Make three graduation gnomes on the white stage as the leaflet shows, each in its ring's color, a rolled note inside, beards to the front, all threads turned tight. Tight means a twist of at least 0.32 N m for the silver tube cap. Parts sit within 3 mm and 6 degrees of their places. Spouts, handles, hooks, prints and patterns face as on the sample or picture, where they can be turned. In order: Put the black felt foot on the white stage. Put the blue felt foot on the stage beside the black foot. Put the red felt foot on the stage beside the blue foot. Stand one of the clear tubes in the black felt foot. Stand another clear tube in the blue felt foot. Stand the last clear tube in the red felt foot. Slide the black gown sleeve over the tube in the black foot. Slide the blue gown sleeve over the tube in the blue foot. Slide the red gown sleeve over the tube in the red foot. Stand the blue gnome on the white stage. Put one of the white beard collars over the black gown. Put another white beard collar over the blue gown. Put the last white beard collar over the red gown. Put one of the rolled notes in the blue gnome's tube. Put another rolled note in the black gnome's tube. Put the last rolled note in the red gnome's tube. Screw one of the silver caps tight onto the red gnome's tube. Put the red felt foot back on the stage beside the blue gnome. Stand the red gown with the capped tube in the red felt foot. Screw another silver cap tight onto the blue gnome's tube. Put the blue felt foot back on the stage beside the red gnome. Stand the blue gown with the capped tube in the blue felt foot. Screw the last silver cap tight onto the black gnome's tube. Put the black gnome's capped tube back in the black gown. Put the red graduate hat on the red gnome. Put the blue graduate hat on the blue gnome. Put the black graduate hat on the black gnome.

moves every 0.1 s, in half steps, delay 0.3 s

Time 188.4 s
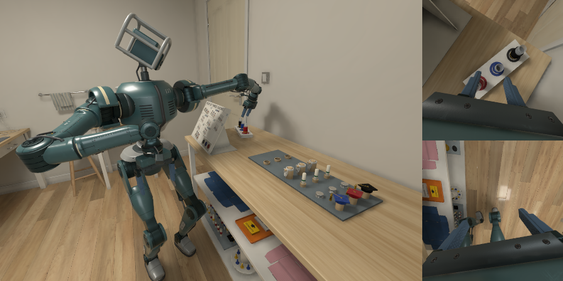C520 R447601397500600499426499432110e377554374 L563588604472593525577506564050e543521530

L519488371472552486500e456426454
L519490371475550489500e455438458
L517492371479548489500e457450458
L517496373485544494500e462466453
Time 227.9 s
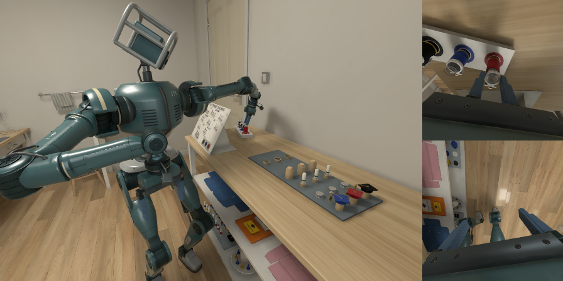C520 R460601367500600499426500432110e390554344 L563601594470595498507500400032e548526531

L496506497503500460500
L496504499503500462500
L498502502501500476500
L498502500501500492500
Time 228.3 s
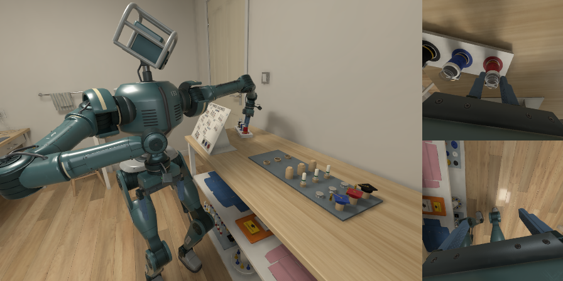C520 R460601367500600499426500432110e390554344 L563604594485599499506500400032e548524529

L500502500
hold
L500500500500500500515
hold
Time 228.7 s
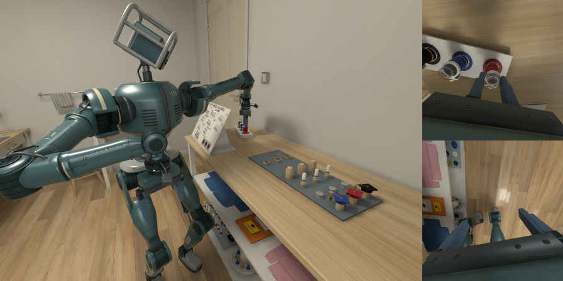C520 R460601367500600499426500432110e390554344 L562604594500600500506500400032e548518528

hold
hold
L502496500
L502478500
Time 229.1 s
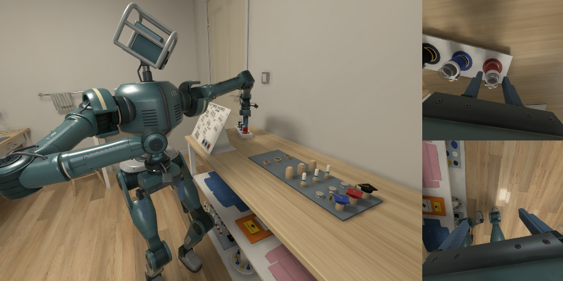C520 R460601367500600499426500432110e390554344 L562604594500600500506500400047e548518528

L501460496500500500481
L503456480e501470476
L507464461
L514478427
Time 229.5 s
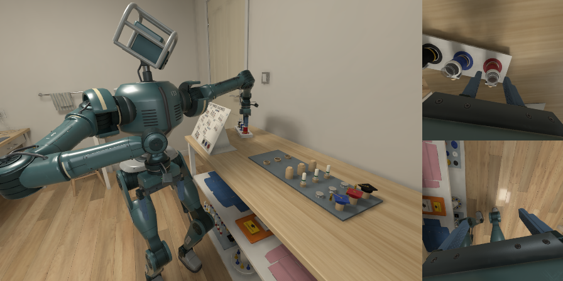C520 R460601367500600499426500432110e390554344 L563601594500600500506500400047e548518527

L518492395
L520498378
L521500374
L521502374e493472400
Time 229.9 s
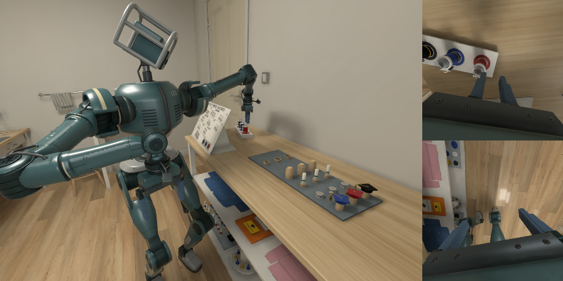C520 R460601367500600499426499432110e390554344 L565595582500600500506500400028e549511518

L521502374e487476403
L521502374e483482403
L521502374e476488404
L521502374e472494406
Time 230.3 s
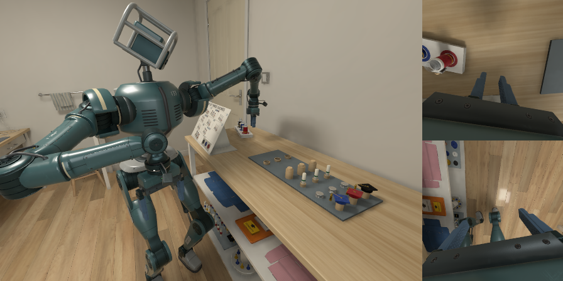C520 R460601367500600499426499432110e390554344 L569595555500600501506501400028e549504496

L523502376e466498409
L523502374e463502412
L521502374e458506418
L521502374e456508422
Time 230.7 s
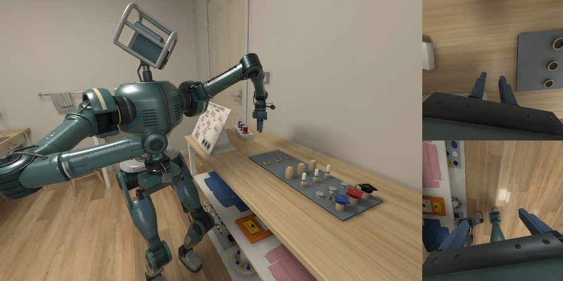C520 R460601367500600499426499432110e390554344 L573596528500600501506501400028e544501475

L523502376e455512427
L523502374e454514435
L521504374e455518442
L521502374e457522446
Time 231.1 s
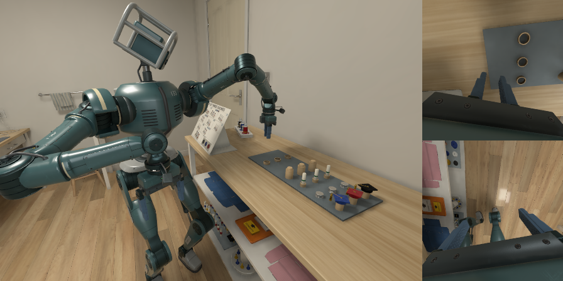C520 R460601367500600499426500432110e390554344 L577596501500600501506501400028e535502456

L523500374e462524453
L523502374e467524461
L523502376e472526468
L523502374e479530473
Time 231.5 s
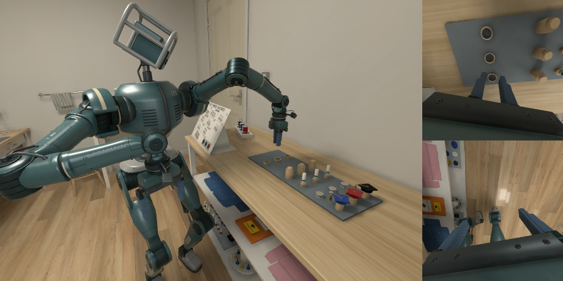C520 R460601367500600499426500432110e390554344 L582597474500600501506501400028e526506443

L523502376e487532478
L522504378e494534485
L520506382e501536490
L517510399
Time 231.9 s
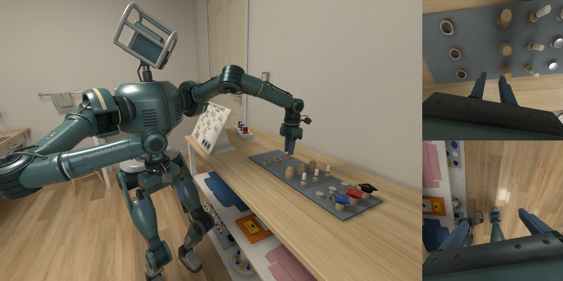C520 R460601367500600499426500432110e390554344 L586597447500600501506501400028e519512435

L514516423
L510526457
L504528482
L503518496
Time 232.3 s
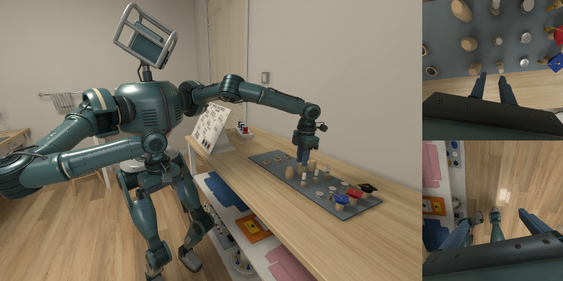C520 R460601367500600499426500432110e390554344 L590599424499600501506501400028e519520433

hold
hold
L500500502
hold
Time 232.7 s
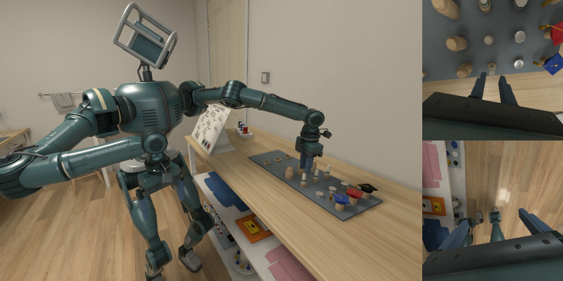C520 R460601367500600499426500432110e390554344 L591603419500600500506500400028e521525433

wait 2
L502512502
L501522504
L501526504
L500522502
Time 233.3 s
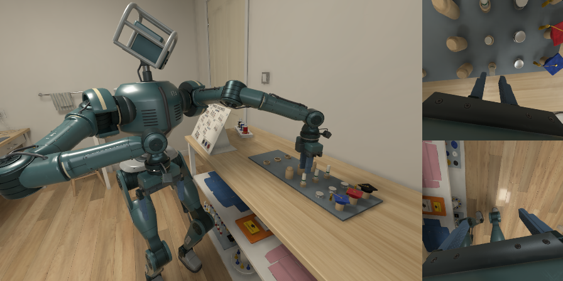C520 R460601367500600499426500432110e390554344 L591603420500600500506500400028e521525433

L500514500
hold
hold
L500500500500500500483
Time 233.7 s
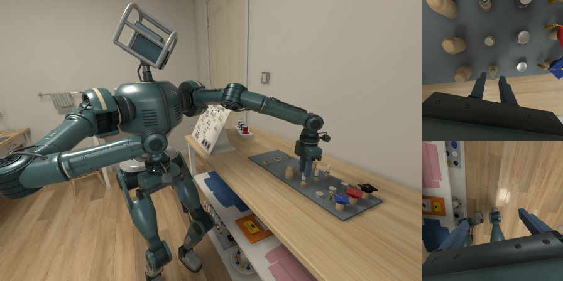C520 R460601367500600499426500432110e390554344 L591608420500600500506500400028e522528433

hold
hold
hold
hold
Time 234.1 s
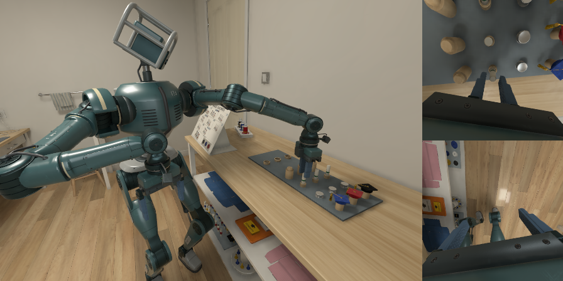C520 R460601367500600499426500432110e390554344 L591609420500600500506500400024e522529433

hold
L500474502e498478502
L499446506
L500424528
L499424556
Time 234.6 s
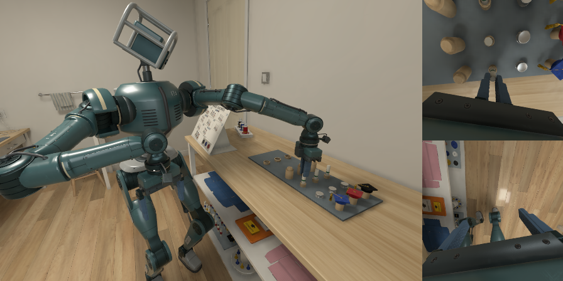C520 R460601367500600499426500432110e390554344 L591609420500600500506500400013e522529433

L500436589e492440513
L499452613e501444520
L499468627e511454526
L499480629e518464529
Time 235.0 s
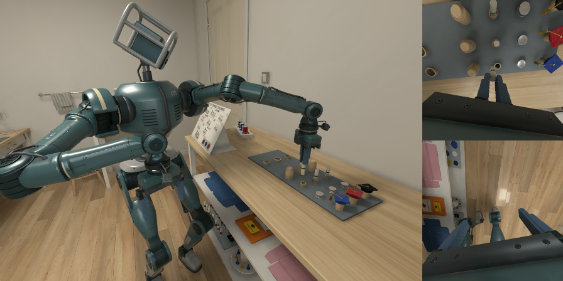C520 R460601367500600499426500432110e390554344 L591595426500600500506500400013e520519433

L499486631e526468534
L497490633e531472540
L493490632e534474545
L491490630e536476549
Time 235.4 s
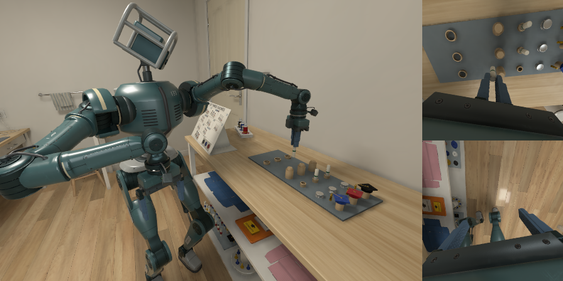C520 R460601367500600499426500432110e390554344 L591587452500600500506500400013e522509439

L491490630e537476555
L489492632e538480562
L485492631e538482566
L483492631e537484569
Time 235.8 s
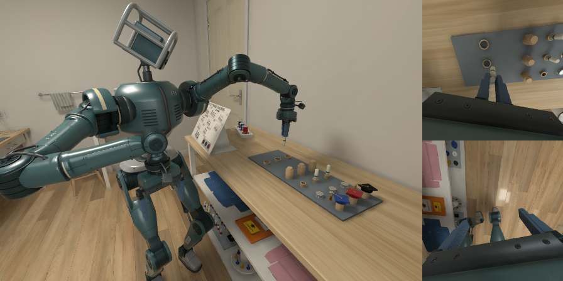C520 R460601367500600499426500432110e390554344 L590585480500600500506500400013e529502448

L481490631e534486575
L479490630e532488579
L477490628e527492582
L475490628e525494586
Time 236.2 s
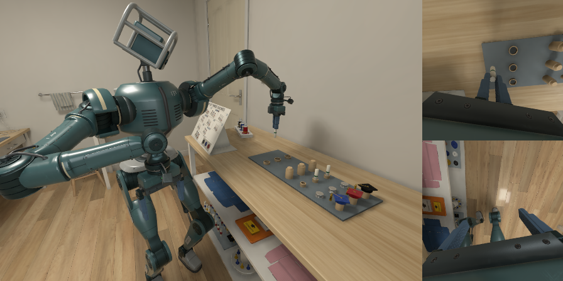C520 R460601367500600499426500432110e390554344 L587583508500600500506500400013e537498462

L473492628e520498589
L471492627e516502593
L471492627e512508594
L469490627e507512596
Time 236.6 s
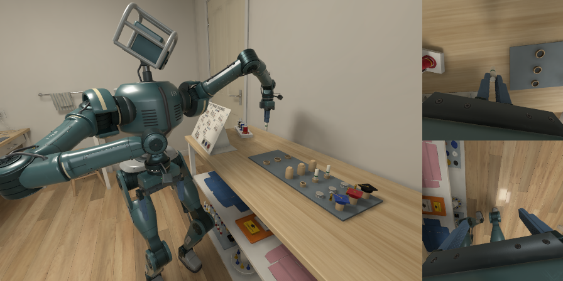C520 R460601367500600499426500432110e390554344 L582581536500600500506500400013e543496481

L467490627e503516597
L467492627e497522600
L465492626e493528602
L463492624e487536601
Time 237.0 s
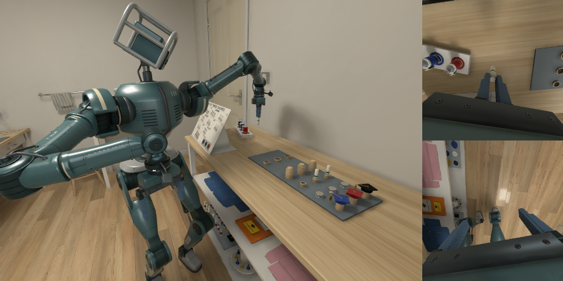C520 R460601367500600499426500432110e390554344 L576579564500600500506500400013e546497501

L463492624e479542600
L464494618e472552601
L468502601e474560587
L478512578e481566570
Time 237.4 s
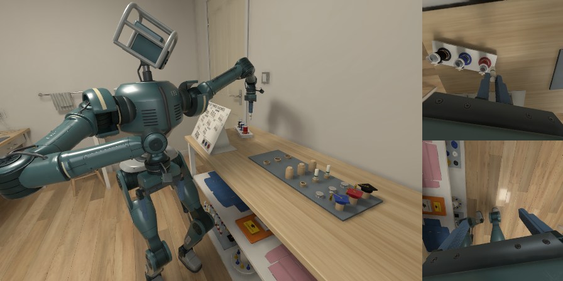C520 R460601367500600499426500432110e390554344 L569577591500600500507500400013e544503523

L488522545e492554541
L495526520e500534514
L497516506e504516503
hold
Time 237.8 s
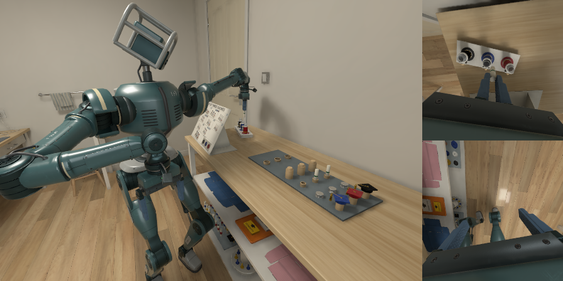C520 R460601367500600499426500432110e390554344 L562577613499600500507500400013e539516542

L500500500
hold
hold
L498510502
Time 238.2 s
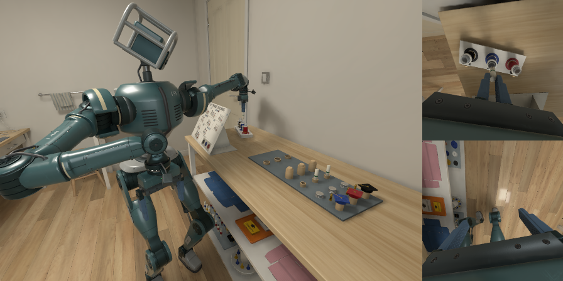C520 R460601367500600499426500432110e390554344 L561581615500600500507500400013e539521544

L497518504
L497524504
L500526502
L498536500
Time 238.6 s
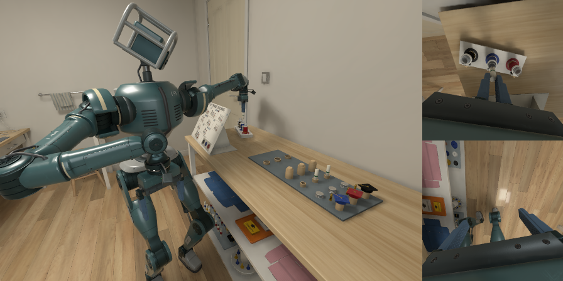C520 R460601367500600499426500432110e390554344 L561582615500600500507500400013e539521544

L498548500
L500550500
L500544500
L500528500
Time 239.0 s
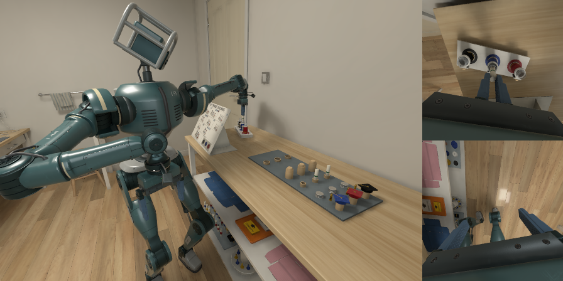C520 R460601367500600499426500432110e390554344 L561589616500600500507500400013e539523545

L500516500
hold
L500502500
hold
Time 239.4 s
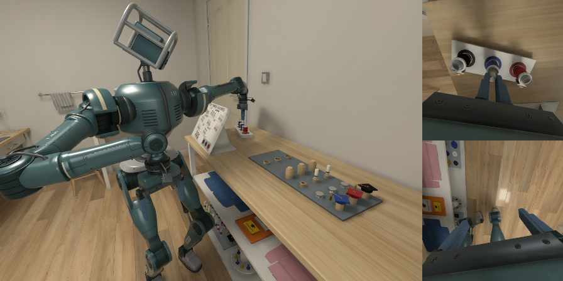C520 R460601367500600499426500432110e390554344 L561597616500600500507500400013e538526546

hold
L500500500500500500515
hold
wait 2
L503490494
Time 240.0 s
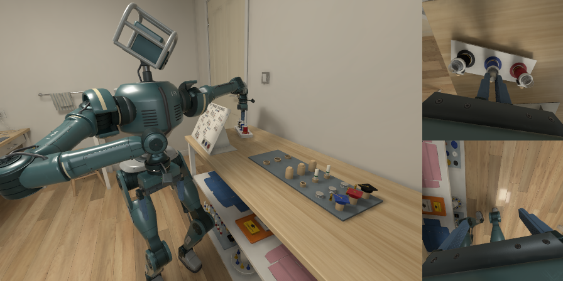C520 R460601367500600499426500432110e390554344 L561597616500600500507500400015e538527546

L504470484
L511456459
L520460422
L529474391
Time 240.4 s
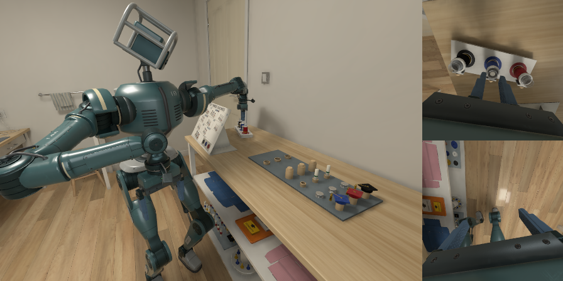C520 R460601367500600499426500432110e390554344 L561597615500600500507500400028e539526546

L531490375e525426402
L531500371e517438401
L531502371e513452403
L531502371e507464402
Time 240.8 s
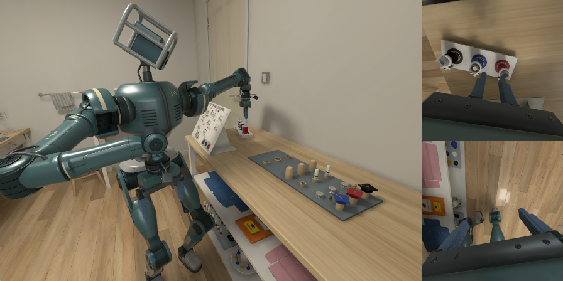C520 R460601367500600499426500432110e390554344 L565589600500600501507501400028e544513532

L533502371e503472404
L531502373e498478405
L533502373e494482406
L533502373
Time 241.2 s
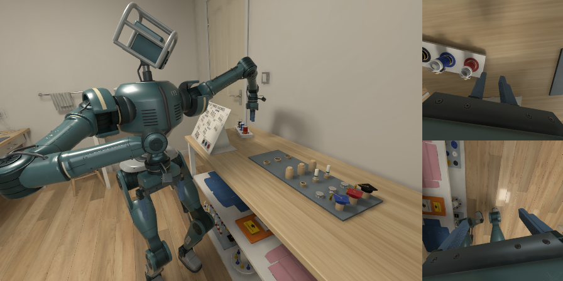C520 R460601367500600499426499432110e390554344 L571590573500600501506501400028e547501510

L533502373
L531502371
L531504371e477500418
L533504371
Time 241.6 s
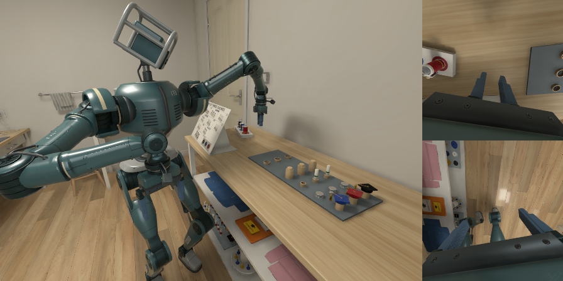C520 R460601367500600499426499432110e390554344 L578590545500600501506501400028e546498489

L533502373
L533502373
L533502373e472516436
L533502373e473518444
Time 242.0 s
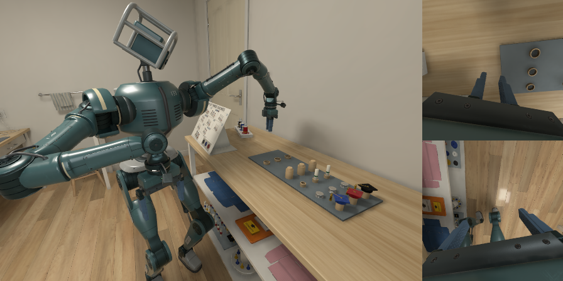C520 R460601367500600499426499432110e390554344 L585591518500600501506501400028e541498470

L535502372e477524448
L533504371e478530453
L533504371e483532459
L533502373e488536466
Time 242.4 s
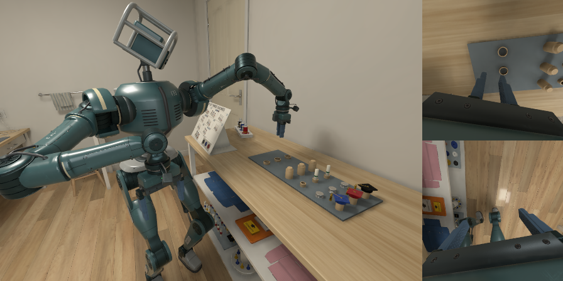C520 R460601367500600499426500432110e390554344 L592592490500600501506501400028e535503456

L533502373e494538473
L533506373e502546482
L535510374e511554491
L531520385e520560501
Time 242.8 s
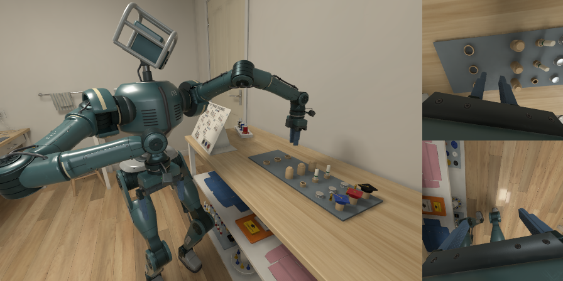C520 R460601367500600499426500432110e390554344 L599592463499600501506501400028e531510446

L527534405e527564512
L519542436
L510544471
L505532493
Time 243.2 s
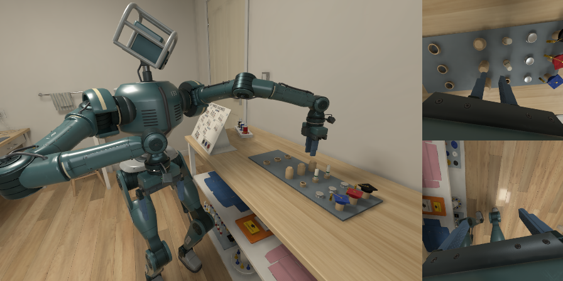C520 R460601367500600499426500432110e390554344 L605595436499600501506501400028e534521444

hold
hold
L500500500
hold
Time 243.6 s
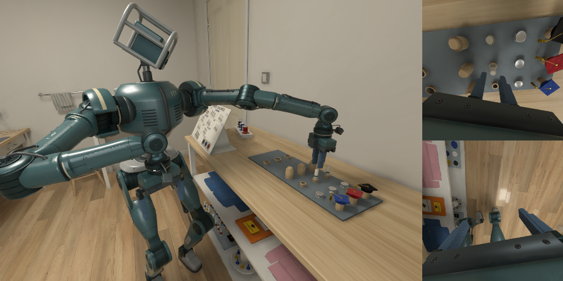C520 R460601367500600499426500432110e390554344 L607603427499600501506501400028e537531446

hold
hold
L502512500
L502522500
L502526502
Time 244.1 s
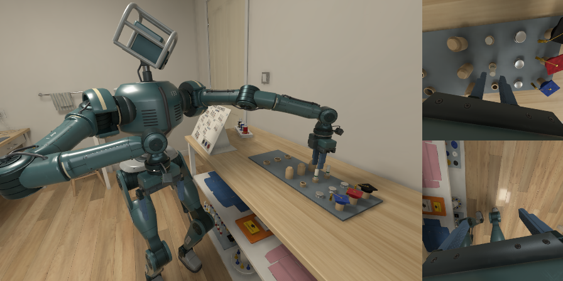C520 R460601367500600499426500432110e390554344 L607603427500600500506500400028e537531446

L500520500
L500514500
hold
hold
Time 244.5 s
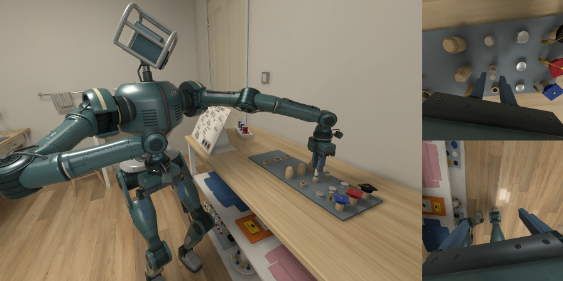C520 R460601367500600499426500432110e390554344 L608608427499600500506500400028e538534447

L500498500500500500483
hold
L500500500
hold
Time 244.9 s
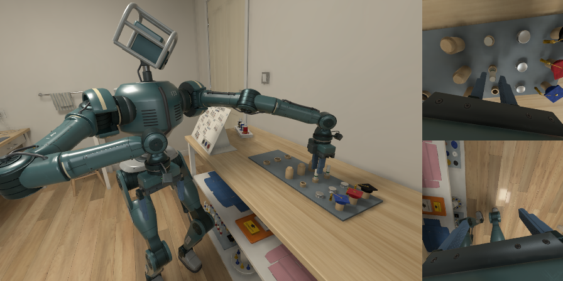C520 R460601367500600499426500432110e390554344 L608609427499600500506500400027e538535447

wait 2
L500492500
L500480500
L500462500
L500452500
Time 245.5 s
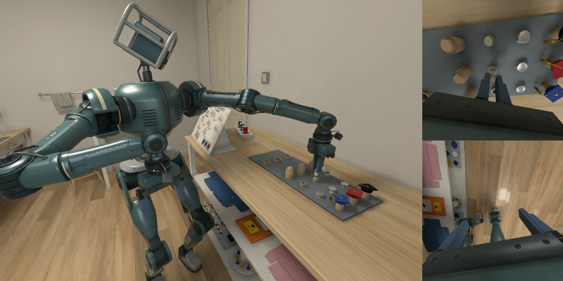C520 R460601367500600499426500432110e390554344 L607609427499600500506500400013e538535447

L500448500
L500450500e494466501
L500460500
L500472500
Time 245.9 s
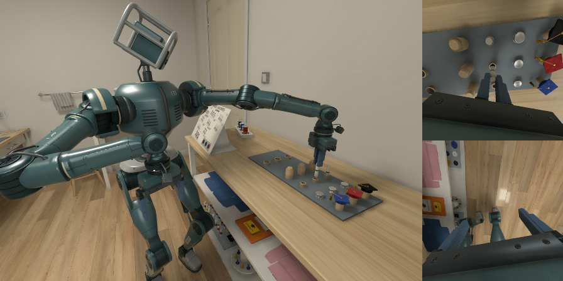C520 R460601367500600499426500432110e390554344 L608600427500600500506500400013e537531446

L500488500
hold
L500500500
hold
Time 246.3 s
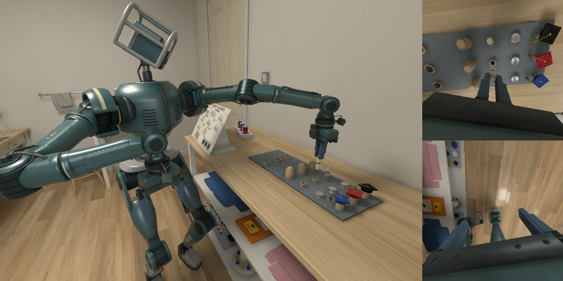C520 R460601367500600499426500432110e390554344 L608593427500600500506500400013e537526446

B499500500
L500500500 B492503500
B479508500
B464513500
B453517500
B447519500
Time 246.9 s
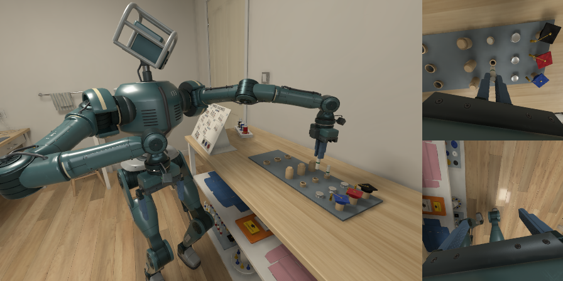C520 R459601368500600499426500432110e389554345 L607593428499600500506500400013e536525447

B447519500
B453517500
B463513500
B476509500
